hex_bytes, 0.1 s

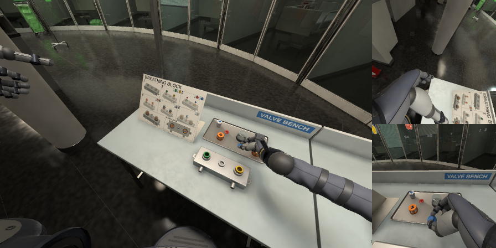R 269 548 374, -49 77 40, 63 -1 78, 3, tips 16 34 124, 16 59 125, 6 45 63, -10 41 57, -22 41 51. L -364 152 311, 35 65 67, 90 -43 -6, 96, tips 15 12 123, 21 -106 124, 4 -106 125, -13 -107 122, -28 -104 102. Base. Camera 661, 0 73 68, 100 0 0

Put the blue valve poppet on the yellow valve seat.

79B70B77A7D57F0824FFA80080080080080080080080080080681E7EF800800800800800800800800800000800800800800800800800800800800800800800800800800800800
